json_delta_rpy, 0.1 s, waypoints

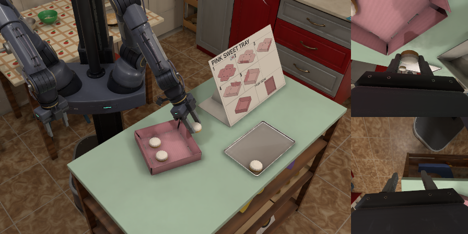R 399 -100 111, 0 0 -100, -70 71 1, 60. L 403 423 86, 27 46 -85, -86 50 0, 47. Base. Camera 1361 259 1064, -72 7 -69, 8 100 1

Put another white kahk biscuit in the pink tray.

{"right": {"position": {"x": -0.1, "y": 0.0, "z": 0.0}, "rotation": {"roll": 0.0, "pitch": -0.1, "yaw": 0.0}}, "left": {"position": {"x": -9.0, "y": -61.1, "z": -8.3}, "rotation": {"roll": 0.2, "pitch": 0.5, "yaw": 0.1}, "grip": 0.41}}
